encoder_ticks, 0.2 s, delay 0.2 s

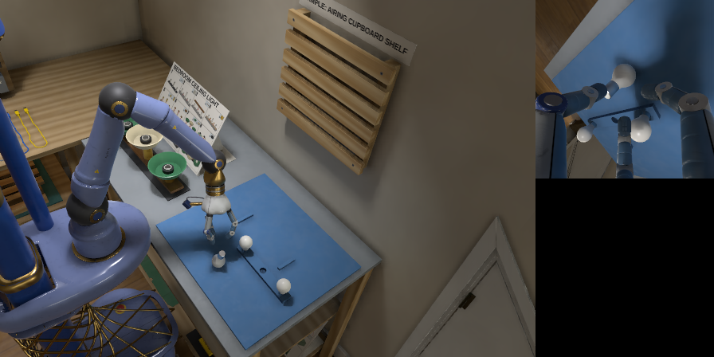R joints -11 20 -30 122 -21 45 -31, 377 -196 113, -18 -39 -90, 84 41 -34, 47, tips 0 -32 146, 27 16 146, -27 15 146. Torso joints 516. Base. Camera -50 -908 1200, 46 54 -70, 81 -58 8
1920,2279,1703,3437,1806,2564,1696,47,0,-32,146,27,16,146,-27,15,146,516,0,0,2048

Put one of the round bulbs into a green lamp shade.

1881,2350,1673,3455,1764,2512,1838,51,0,-34,147,29,17,146,-30,17,146,516,0,0,2048
